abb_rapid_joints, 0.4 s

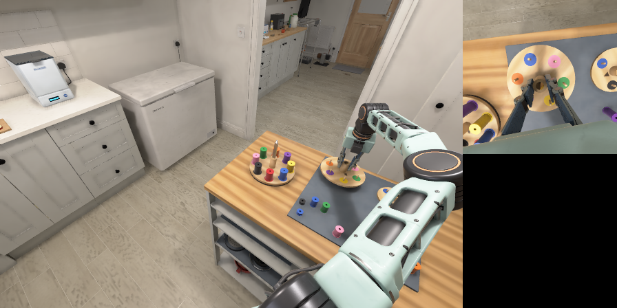R joints -107 -75 -114 56 -69 71 21, 505 -525 969, 12 -13 -98, -68 -73 1, 29. Torso joints 437. Base. Camera 2 114 1582, 73 -18 -65, -24 -97 0
MoveAbsJ [-106.9,-75.0,-113.7,56.1,-68.5,70.5,21.2], vmax, fine, tool0;
g_MoveTo 28.9;
Set_torso [437.3];
Set_base [0.0,0.0,0.0];

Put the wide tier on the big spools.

MoveAbsJ [-110.4,-67.5,-113.6,62.4,-66.4,74.1,41.7], vmax, fine, tool0;
g_MoveTo 23.2;
